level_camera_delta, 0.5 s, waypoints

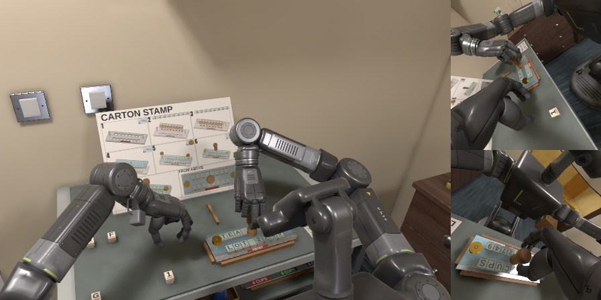R 95 624 695, 0 100 -2, 15 -2 -99, 36, tips 15 21 124, 24 72 125, 6 72 125, -10 40 66, -21 39 60. L -107 614 599, 0 100 0, -89 0 -45, 33, tips 15 -23 124, 24 -71 126, 7 -71 126, -10 -41 65, -21 -39 59. Base. Camera 723, 2 52 85, 100 -4 0

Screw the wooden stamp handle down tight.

R500499500501489499500t500500500i500500500m500500500r500500500l500500500 L501499500500500500499t500500500i500500500m500500500r500500500l500500500 B500500500
